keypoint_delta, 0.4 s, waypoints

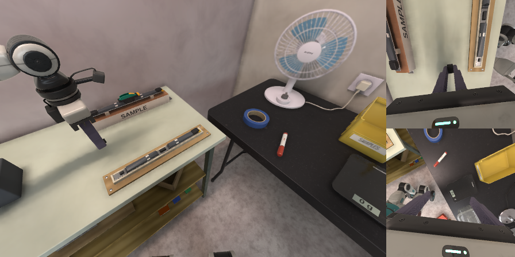R 471 139 217, 0 100 0, 100 0 5, 128. L -297 360 286, -1 100 1, 70 1 -72, 18. Base. Camera 439, 0 72 69, 100 0 0

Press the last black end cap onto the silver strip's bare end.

R500500500 L566510432489500509516501487 B500500500
